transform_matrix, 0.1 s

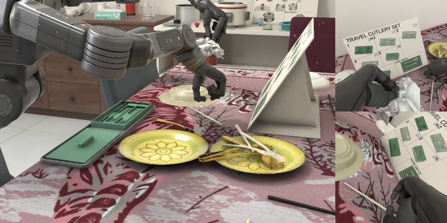R 558 -50 802, 0 0 -100, 89 45 0, 6, tips 18 32 105, 18 61 107, 6 44 73, -10 40 65, -21 39 59. L 580 154 953, -13 -41 -90, -95 30 0, 0, tips 18 -42 125, 26 -52 126, 8 -48 126, -10 -43 56, -22 -42 51. Base. Camera 479 -1302 1197, -3 95 -32, 100 3 -1
right matrix: -0.454 0.891 0.000 0.558 0.891 0.454 -0.001 -0.050 0.000 -0.001 -1.000 0.802; gripper: 0.006; thumb: 0.018 0.032 0.105; index: 0.018 0.061 0.107; middle: 0.006 0.044 0.073; ring: -0.010 0.040 0.065; little: -0.021 0.039 0.059
left matrix: -0.272 -0.953 -0.131 0.580 -0.862 0.302 -0.408 0.154 0.428 0.002 -0.904 0.953; gripper: 0.000; thumb: 0.018 -0.042 0.125; index: 0.026 -0.052 0.126; middle: 0.008 -0.048 0.126; ring: -0.010 -0.043 0.056; little: -0.022 -0.042 0.051
base: 0.000 0.000 0.000

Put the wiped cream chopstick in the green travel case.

right matrix: -0.453 0.891 0.001 0.559 0.891 0.453 -0.003 -0.049 -0.003 -0.001 -1.000 0.779; gripper: 0.007; thumb: 0.018 0.031 0.106; index: 0.018 0.063 0.108; middle: 0.006 0.044 0.074; ring: -0.010 0.040 0.066; little: -0.021 0.039 0.060
left matrix: -0.272 -0.953 -0.131 0.579 -0.862 0.302 -0.407 0.154 0.428 0.002 -0.904 0.954; thumb: 0.017 -0.061 0.118; index: 0.021 -0.040 0.122; middle: 0.005 -0.039 0.121; little: -0.022 -0.042 0.052
